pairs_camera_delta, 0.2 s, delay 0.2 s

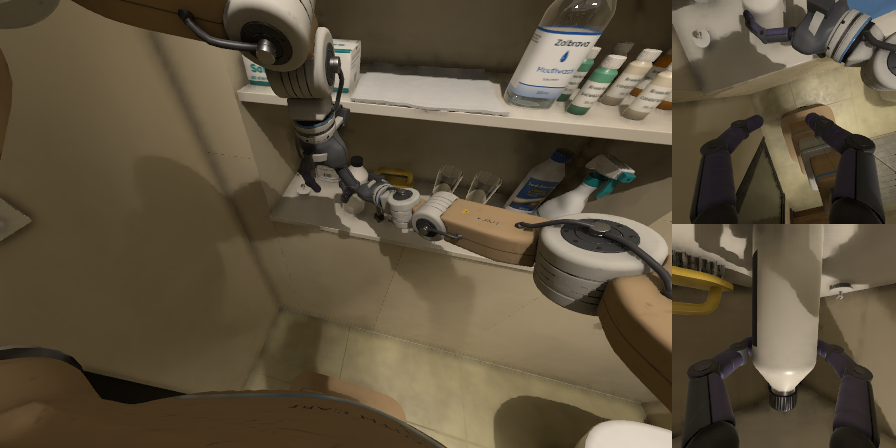R 60 -134 667, -37 -43 83, -92 28 -26, 62, tips 0 -39 145, 0 40 147. L -12 -66 460, 11 49 86, 87 36 -32, 49, tips 0 33 145, 0 -32 146. Camera 523, 0 -67 -74

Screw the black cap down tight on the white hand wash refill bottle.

R: position x=+0 y=+1 z=+1 rotation rx=-0.1 ry=+0.1 rz=+0.0 grip=+9 thumb thumb_x=+0 thumb_y=-6 thumb_z=+0 index index_x=+0 index_y=+6 index_z=+0 | L: rotation rx=-0.1 ry=+0.1 rz=+0.1 grip=+1 thumb thumb_x=+0 thumb_y=+1 thumb_z=+0 index index_x=+0 index_y=-1 index_z=+0
